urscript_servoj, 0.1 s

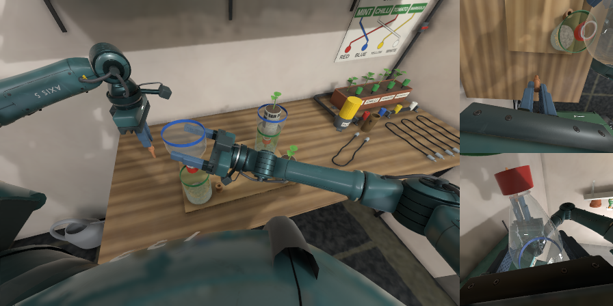R joints 63 13 -95 88 -150 -31 -146, 377 206 1021, -10 96 26, -99 -10 0, 85. L joints 71 72 -67 114 -93 97 -28, 399 336 972, 0 0 -100, -93 -36 0, 12. Torso joints 399. Base. Head 14 48. Camera 105 20 1325, 65 17 -75, 25 -97 0
servoj([1.1015, 0.2214, -1.6560, 1.5318, -2.6113, -0.5423, -2.5533]) # right
rq_move(58) # right
servoj([1.2467, 1.2506, -1.1730, 1.9930, -1.6246, 1.6920, -0.4871]) # left
rq_move(228) # left
set_torso([0.399])
set_base([0.000, 0.000, 0.0000])
set_head([0.2526, 0.8415])

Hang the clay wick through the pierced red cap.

servoj([1.0700, 0.2121, -1.6753, 1.4844, -2.6285, -0.5856, -2.5646]) # right
rq_move(64) # right
rq_move(233) # left
